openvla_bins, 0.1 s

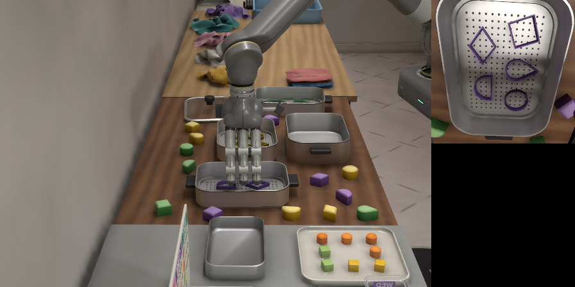R 68 45 1694, 2 92 39, -2 39 -92, 152, tips 0 -108 166, 30 106 169, 0 106 169, -30 106 169. Base. Camera 788, -2 -92 -39

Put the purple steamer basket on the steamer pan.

128 133 130 128 128 128 255 128 127 128 128 126 128 128 126 128 128 126 128 128 128 128
